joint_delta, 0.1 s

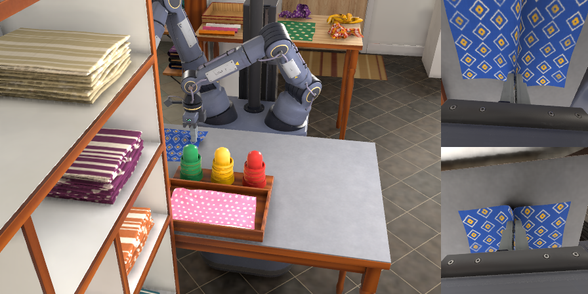R joints -6 7 -33 117 -19 49 75, 331 -378 38, 0 0 -100, -100 0 0, 2. L joints -41 53 21 87 -32 64 -13, 331 -170 37, 0 0 -100, -100 0 0, 2. Torso joints 399. Base. Camera 1716 233 940, -82 -18 -55, -20 98 -2

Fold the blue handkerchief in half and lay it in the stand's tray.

R474468511496482544534503 L505471507505510523492503 B500500500
